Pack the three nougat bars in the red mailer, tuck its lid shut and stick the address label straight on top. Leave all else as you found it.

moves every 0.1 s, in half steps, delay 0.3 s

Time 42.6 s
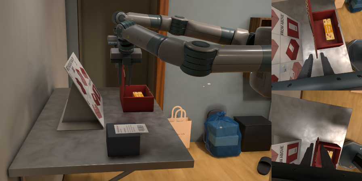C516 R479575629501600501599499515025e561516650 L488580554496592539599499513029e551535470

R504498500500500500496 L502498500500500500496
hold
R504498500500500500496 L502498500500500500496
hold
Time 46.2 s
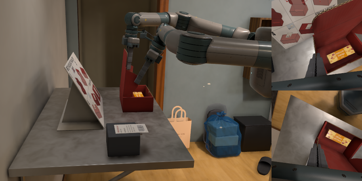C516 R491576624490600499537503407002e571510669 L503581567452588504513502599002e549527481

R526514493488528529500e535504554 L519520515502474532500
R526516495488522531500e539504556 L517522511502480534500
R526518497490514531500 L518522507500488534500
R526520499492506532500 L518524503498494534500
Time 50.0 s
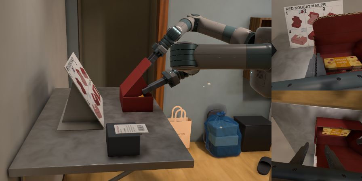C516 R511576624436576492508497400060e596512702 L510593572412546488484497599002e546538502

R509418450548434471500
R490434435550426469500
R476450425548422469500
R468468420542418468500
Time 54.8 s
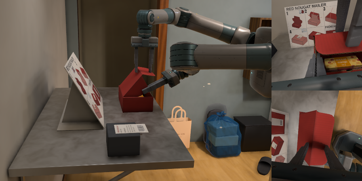C516 R511573593501600500599499512060e567505657 L510593572412545487484497599002e546538503

hold
hold
hold
L502498498502500500520
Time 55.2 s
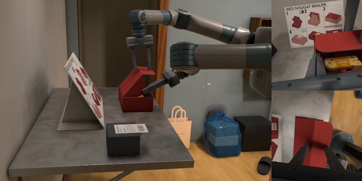C516 R510573599512599501598488512060e566507655 L510593572412545487484497599002e546538503

hold
hold
hold
L514496503e499486512
L538490506e502462532
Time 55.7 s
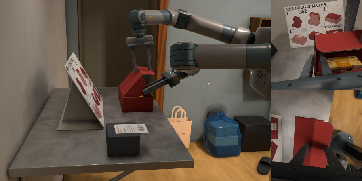C516 R510573599512599501598488512060e566507655 L510593571412546487484497599022e546538503

L558482503500498498500e502436538
L569476492502498494500e504424528
L554470463507500482500e506430470
L528470423512504471500e509438382
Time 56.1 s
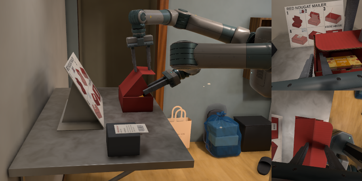C516 R510573599512599501598488512060e566507655 L512593572412546487484496599022e546536504

L491472403519508455500
L455480405523512445500
L426488432528514437500
L404494458532514436500
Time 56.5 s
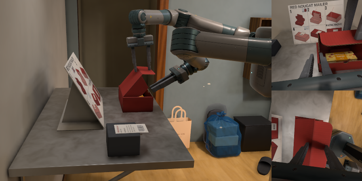C516 R510573599512599501598488512060e565507655 L521589568416552489484495599022e547524502

L391496482534514436500
L388500494534514438500e515524449
L391502514533514442500
L400508538533514448500
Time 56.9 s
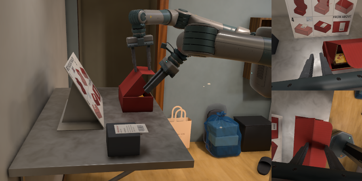C516 R510573599512599501598488512060e566507655 L511587555438578503487486598022e553520470

L412516569528512458500
L430526598524510467500
L445532619519508475500
L457534630517508481500
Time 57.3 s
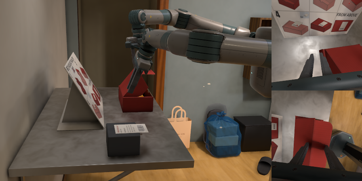C516 R510573599512599501598488512060e566507655 L492587556470593523487472595022e553525466

Re496508496 L465534626515506487500e479540653
L474530611511506491500
L483522583508504494500
L495514550
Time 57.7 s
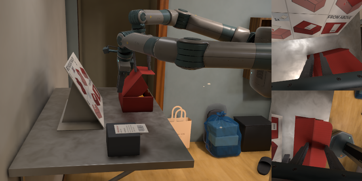C516 R510573599512599501598488512060e566507655 L481592573488592536486462592022e547533486

hold
L504500504500500500500
L504500500
hold
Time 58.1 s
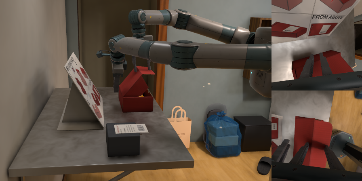C516 R510573599512599501598488512060e565507655 L476596588494591542487458590022e546537504

hold
L506514506
R504500500 L507530512
R508510500500498506500 L511546521
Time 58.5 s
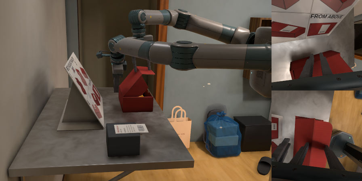C516 R510573599512599501598488512060e566507655 L476596589494591542487458590022e546538505

R514520503499498512500e509500525 L511550521
R518530503497496520500 L515546517
R518532505497498526500 L517534511
R516534503496498532500 L518520507
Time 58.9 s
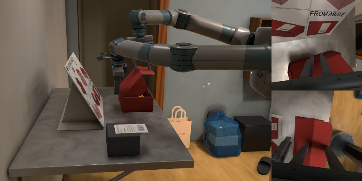C516 R510573599512599501599488513060e566507656 L477600591494591542487458590022e546540507

R510534501494500538500 L512508503
R502534500494500540500
R494532498494500538500
R484532495494500528500
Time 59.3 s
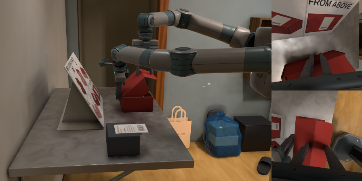C516 R513578599498600500599502514060e569506665 L479607593494591542487458590022e546544507

R478530493497500518500
R474530493500500504500
R474526493500500494500
R480516495500500492500
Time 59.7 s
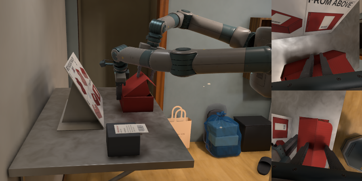C516 R512584600477597497596524514060e573508673 L479607593494591542487458590022e546544507

R488508495
R496504498500500498500
hold
R500500498
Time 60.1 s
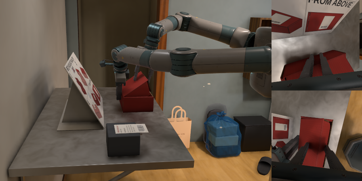C516 R508588599477597497596523514061e571511671 L479607593494591542487458590022e546544507

hold
R500504498500500504497
R500510496500500508509
R504518498499500512500
R506522498497500516500
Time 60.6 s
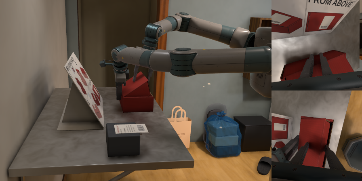C516 R508588599478598497597522514061e571511670 L479607593494591542487458590022e546544507

R510526499497498516500e507512518
R512526499497498512500e505510514
R512522499
R510516499500500502500
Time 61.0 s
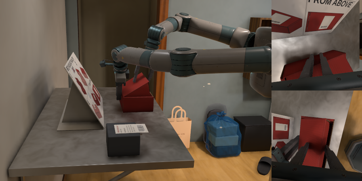C516 R508590599472596496595528514060e572512672 L479607593494591542487458590022e546544507

R506508498
hold
hold
R504504498501500488506 L495476484500502502506
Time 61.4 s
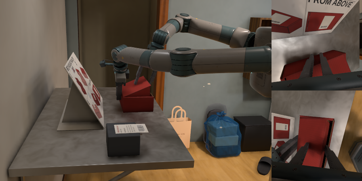C516 R509594599466594495593534514061e573513675 L479607593494591542487458590022e546544507

R504508498503500480500 L490456465498504508500
R502510498506500472500e485510477 L488434433493514522500e498456438
R500510498506500468497e474512456 L495430406486526533500e502446400
R502512498506500466500 L507436382480534543500e509442372
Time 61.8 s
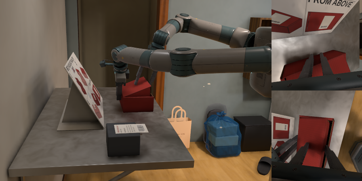C516 R509594599466594495593534514063e573513675 L480607593494591542487458590028e546544507

R504512498506500466500 L521444373477538545500
R504512498506500468500 L533456370473540545500
R506514498504500468500 L543464370472540542500
R504516498504500468500 L549474373468540542500
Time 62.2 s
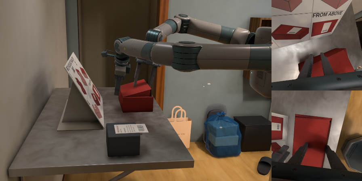C516 R510596599482598497597518514067e570514670 L478596580484591537505463593028e547535492

R504514498504500468500 L555482373466540542500e549466377
R504512498503500476500 L559486375464540540500
L561492375462540538500
L565496378460536536500
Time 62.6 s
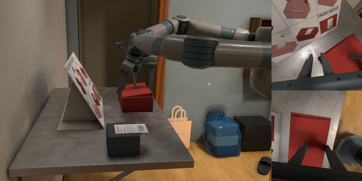C516 R510597599498600500599502515066e566516663 L484590558467590528533483593028e552529468

L567498378458536536500
L567500378454534533500e563492411
L567504378450534533500e565492418
R504500498500498498503 L565506380450532531500
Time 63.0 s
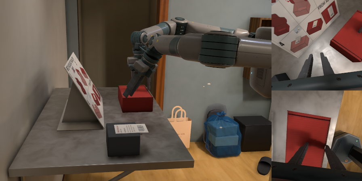C516 R510599599508600501599492514064e564519659 L493588537451585519554513583028e562524448

L567510380448530529500
L565512378448528527500
L563514377446526525500
L557518375445526523500e582524429
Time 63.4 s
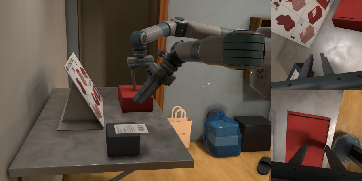C516 R510599599508600501599492514067e564519658 L504589516437577508563545564028e573523432

L551520377443524523500e584528433
L536520392449520519500e575526442
L523518413459514516500e558528459
L509512446475508509500e535516476
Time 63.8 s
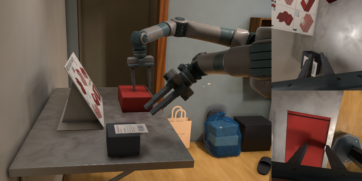C516 R510599599508600502599492515068e564519658 L514592496426567497562570536028e587527418

R504500500 L503506474
hold
L502498500498500500500
hold
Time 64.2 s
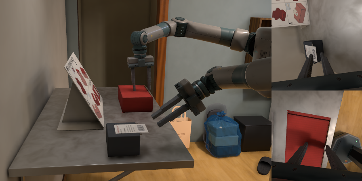C516 R510599599508600502599492515068e564519658 L519595481420558489557581512028e599531410

hold
R502474502 L486504499
R500448508 L470512496
R490420531 L454520491
R480408561 L450520491
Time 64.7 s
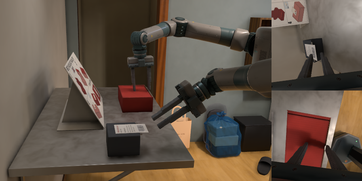C516 R510599599508600502599492515068e564519658 L519595479419557488557582508028e599531410

R473410591 L452516493
R468418610 L458508496
R465432620 L472494496
R463440626 L488484497
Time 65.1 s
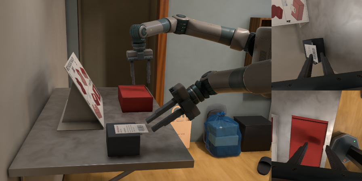C516 R508589603508600502598491515068e565514660 L512598477419557488557582509028e597532411

R465452628 L498480500
R464460632e511494519
R466476634e507500514
R466488634
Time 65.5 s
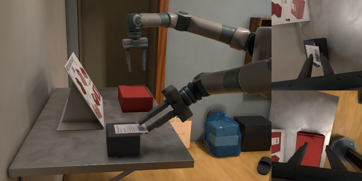C516 R502576621509600501598491515068e569510666 L507599476419558488557582509028e596532412

R473506617
R481518591
R489518555
hold
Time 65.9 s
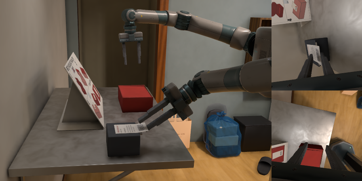C516 R497572641509600501598491515068e571510670 L507597476419557488557582508028e596532412

hold
hold
hold
hold
